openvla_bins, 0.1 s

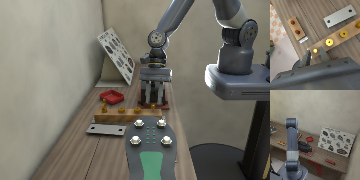R 68 40 731, -9 100 -3, -95 -7 31, 33. Base. Camera 412, -4 -92 -40

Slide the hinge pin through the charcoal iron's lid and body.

128 130 128 128 128 128 75 128 128 128
